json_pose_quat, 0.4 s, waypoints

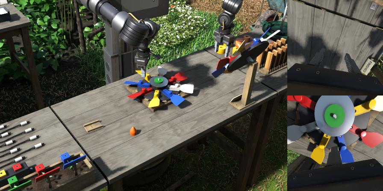R 264 -53 87, 0 0 -100, 73 -69 0, 0. L 349 400 146, 1 0 -100, 99 15 1, 64. Base. Camera 1664 -814 1119, -71 38 -59, 48 88 0
{"right": {"position": [0.264, -0.053, 0.087], "rotation": [0.000, 0.918, 0.397, 0.001], "gripper": 0.000}, "left": {"position": [0.349, 0.400, 0.146], "rotation": [0.002, 0.651, 0.759, 0.002], "gripper": 0.064}, "base": [0.000, 0.000, 0.000]}

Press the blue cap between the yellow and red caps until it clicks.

{"right": {"position": [0.278, -0.077, 0.074], "rotation": [-0.004, 0.918, 0.397, 0.006]}, "left": {"position": [0.350, 0.400, 0.145]}, "base": [0.000, 0.000, -0.001]}
